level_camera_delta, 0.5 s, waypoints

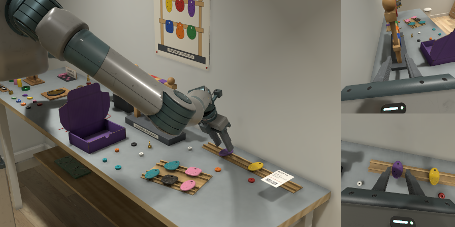R 182 775 1487, 37 86 34, 67 0 -74, 48. L -200 699 1864, 56 50 -66, -76 0 -64, 42. Base. Camera 826, -1 40 92, 100 2 0

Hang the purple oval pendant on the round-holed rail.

R510527513499500500500 L500500500 B500500500
